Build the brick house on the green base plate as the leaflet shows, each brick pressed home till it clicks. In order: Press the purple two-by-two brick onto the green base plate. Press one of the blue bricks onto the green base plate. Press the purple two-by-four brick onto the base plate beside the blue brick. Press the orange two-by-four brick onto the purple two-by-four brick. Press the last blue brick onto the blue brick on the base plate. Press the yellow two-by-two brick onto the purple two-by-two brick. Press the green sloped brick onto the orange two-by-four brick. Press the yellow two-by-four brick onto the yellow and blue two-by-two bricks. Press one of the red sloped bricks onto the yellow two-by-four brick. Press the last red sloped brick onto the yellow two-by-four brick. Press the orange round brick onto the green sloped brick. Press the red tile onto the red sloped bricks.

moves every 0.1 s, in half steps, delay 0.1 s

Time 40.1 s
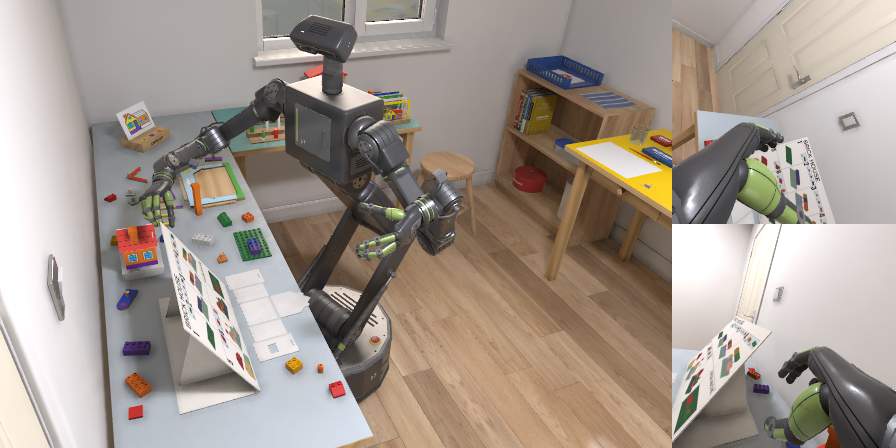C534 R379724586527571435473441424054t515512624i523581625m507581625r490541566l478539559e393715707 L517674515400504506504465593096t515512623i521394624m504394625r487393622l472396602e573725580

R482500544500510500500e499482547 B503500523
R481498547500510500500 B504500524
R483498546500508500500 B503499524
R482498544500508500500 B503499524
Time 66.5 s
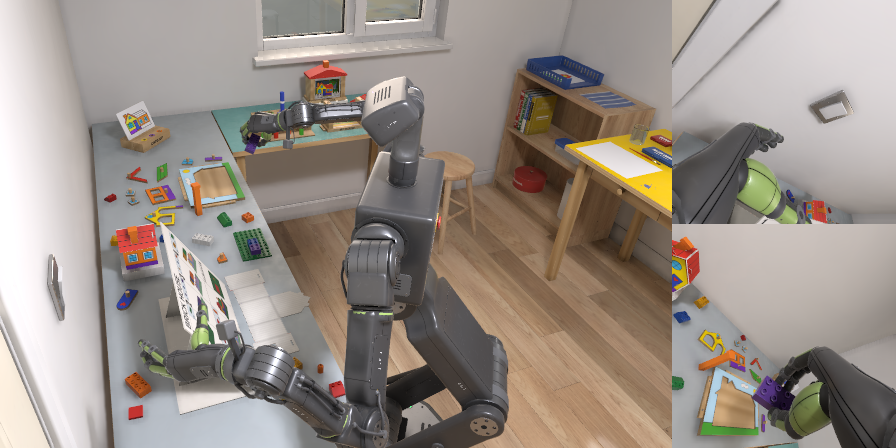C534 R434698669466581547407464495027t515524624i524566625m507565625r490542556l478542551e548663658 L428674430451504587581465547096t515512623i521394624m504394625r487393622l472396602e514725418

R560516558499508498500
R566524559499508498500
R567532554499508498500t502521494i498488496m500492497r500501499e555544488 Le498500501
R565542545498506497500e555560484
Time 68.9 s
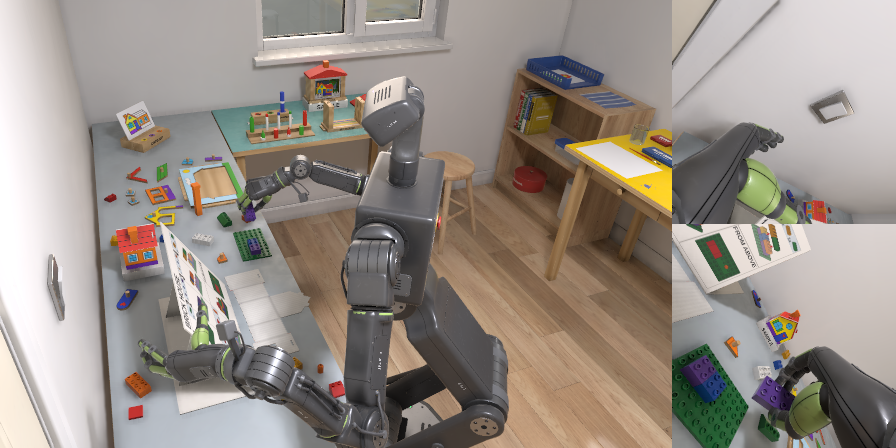C534 R432741632455587522421472446026t515524624i523566625m507565625r490543556l478542551e544722637 L428674430451504587581465547096t515512623i521394624m504394625r487393622l472396602e514726418

hold
hold
R499500503
hold
R501498502
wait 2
R499502503497500495500
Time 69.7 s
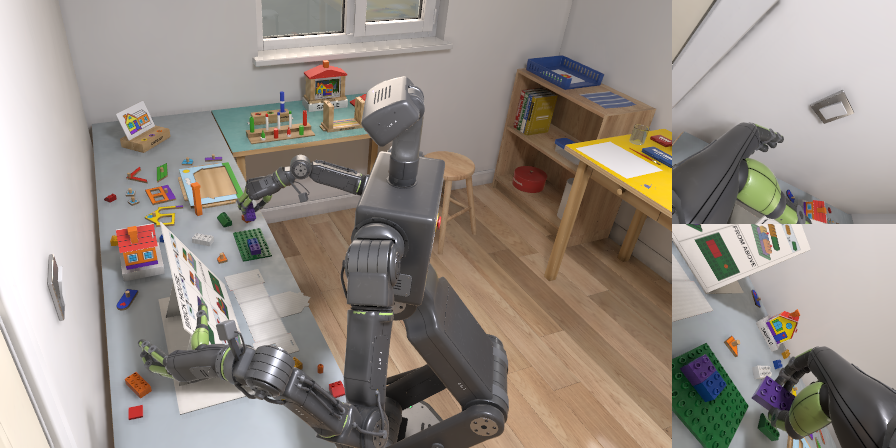C534 R432741633455587522421472446026t515524624i523566625m507565625r490543556l478542551e544722637 L428674430451504587581465547096t515512623i521394624m504394625r487393622l472396602e514725418

R498506504492498489500
R496510505485498481500
R494514509480498475500t504522494i499488497m499492497
R494520509478498472500
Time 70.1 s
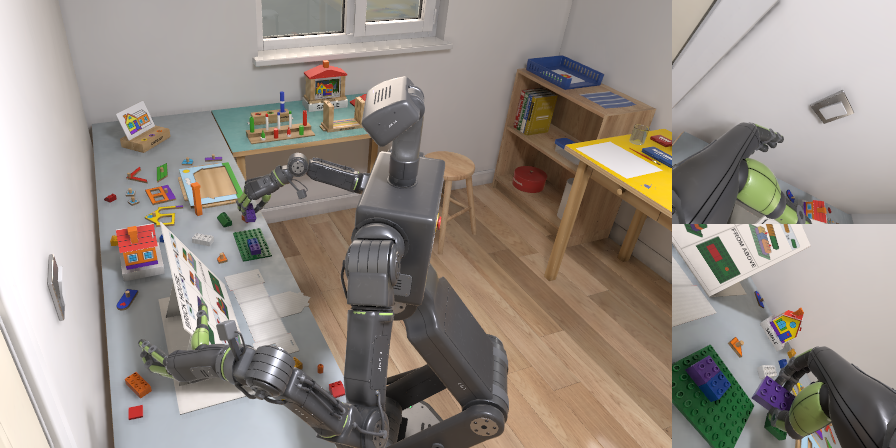C534 R432743633464592514419476447026t515524624i523566625m507565625r490543556l478542551e539720639 L428674430451504587581465547096t515512623i521394624m504394625r487393622l472396602e514726418

R492524510477498470500
R492530510477498470500
R492536510477498470500
R495544506481498472500
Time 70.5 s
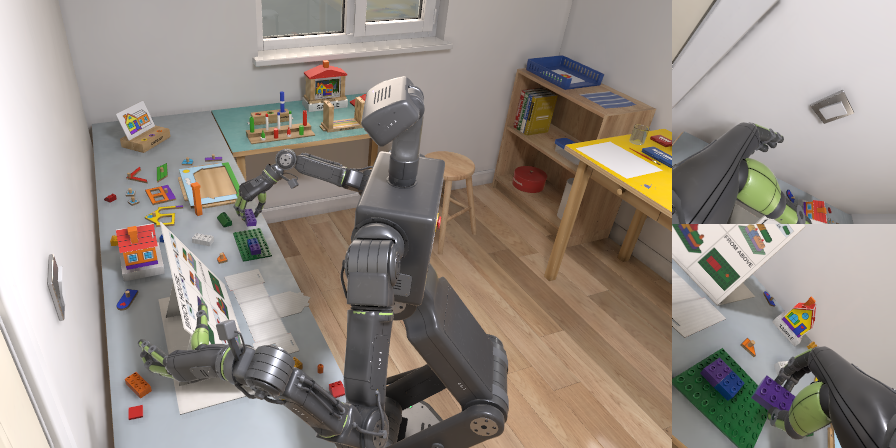C534 R431750635486599497415486449027t516524625i524566626m507565625r490543556l478542551e528718639 L428674430451504587581465547096t515512623i521394624m504394625r487393622l472396602e514726418

R496548505485498479500
R499538503491500487500
R501526502
R501510502500500500500
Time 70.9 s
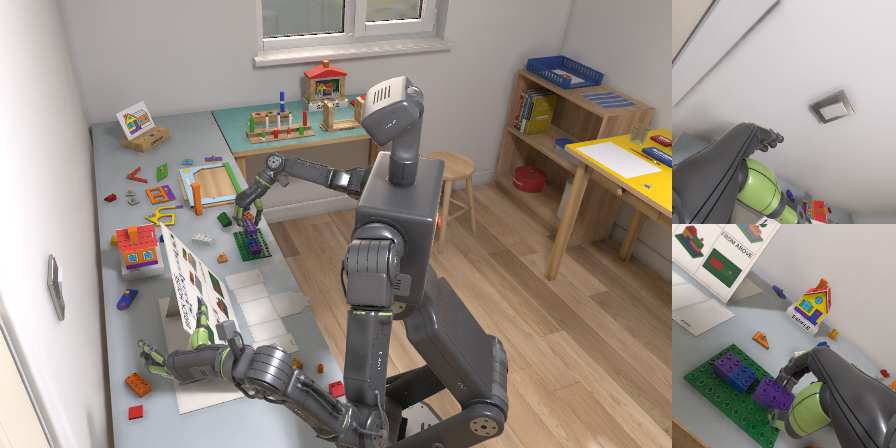C534 R430759635500599487414493449027t516524624i524566626m507565625r490543556l478542551e521718637 L428674430451505587581464547096t515512623i521394624m504394625r487393622l472396602e514726418

hold
hold
hold
R501502497500502500500
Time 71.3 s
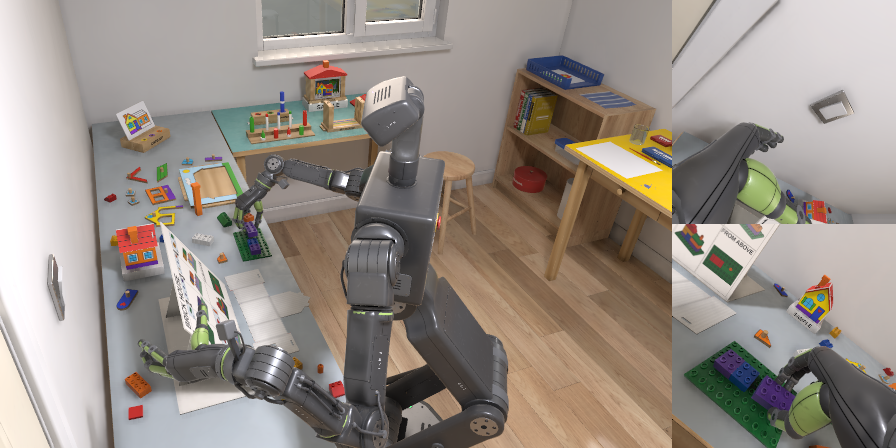C534 R430760636499599487414493449027t516524624i524566626m507565625r490543556l478542551e521718636 L428674430451504587581465547096t515512623i521394624m504394625r487393622l472396602e514725418

R501504494502504499500
R501504494502504499500
R501502494500504500500
R499504496500504500500
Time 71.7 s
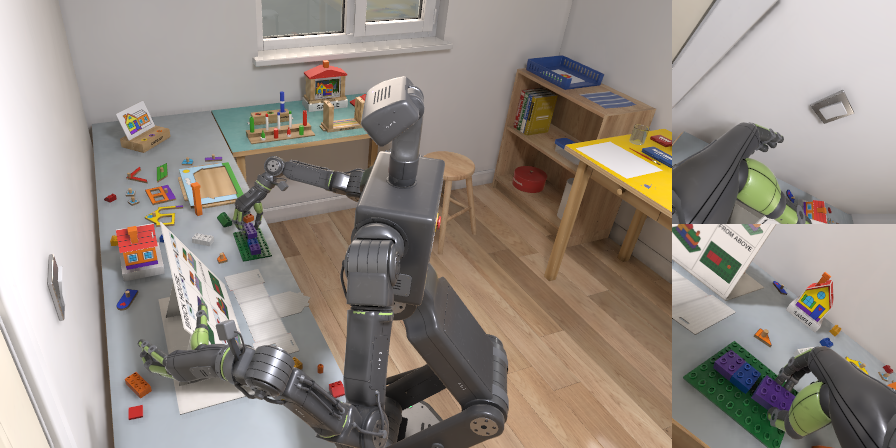C534 R430761634500599488413494452027t516524624i524566626m507565625r490543556l478542551e522719636 L428674430451504587581465547096t515512623i521394624m504394625r487393622l472396602e514726418

R499504496502504499500
R500502493502504499500
R500502493502504499500
R499504496
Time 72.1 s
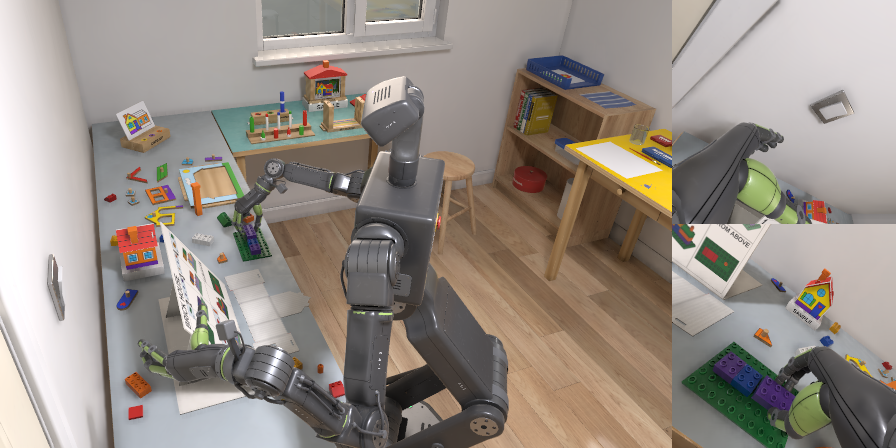C534 R430762633500599489411495454027t516524625i524566626m507565625r490543556l478542551e523719636 L428674430451504587581465547096t515512623i521394624m504394625r487393622l472396602e514726418

R501504497500504500500
R502504499
R503504501
R503504501
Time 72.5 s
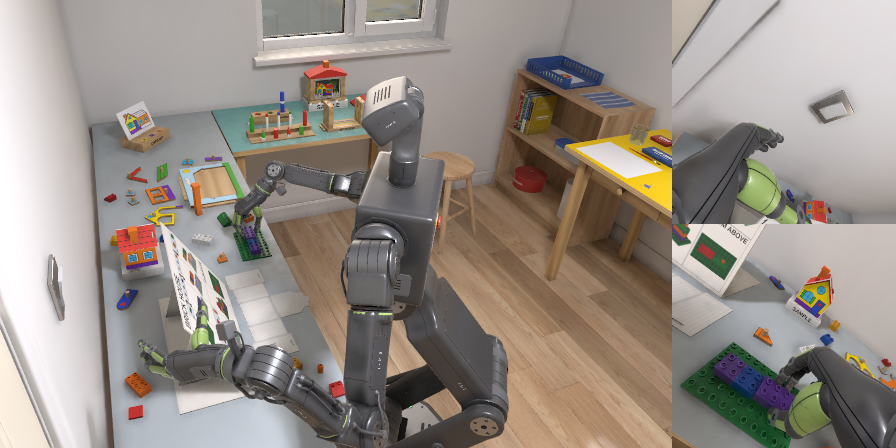C534 R430763633500599489410495456027t516524625i524566626m507565625r490543556l478542551e523720635 L428674430451504587581465547096t515512623i521394624m504394625r487393622l472396602e514726418

R500504500
R500504500
R500506500
hold
hold
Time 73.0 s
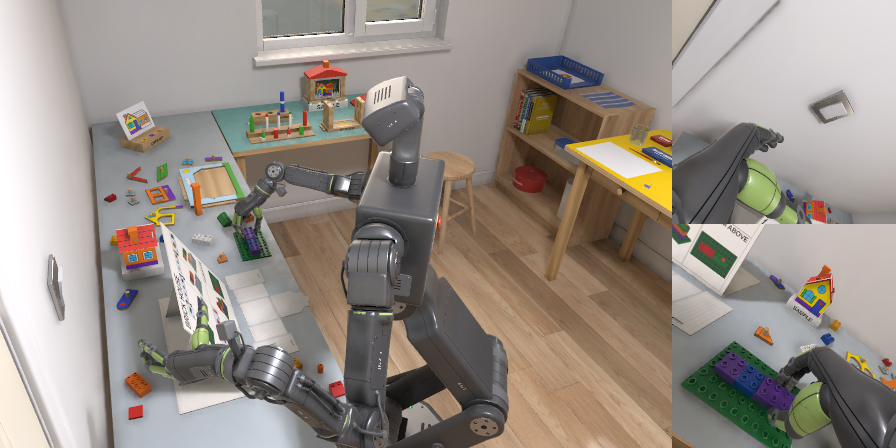C534 R430764633500599489410495456026t516524624i524566626m507565625r490543556l478542551e523720635 L428674430451504587581465547096t515512623i521394624m504394625r487393622l472396602e514725418

hold
R503508501t503531489i497483495m499488496
R503512501t504537485i497480493m499485494
R501516502
R500520500
R502524499
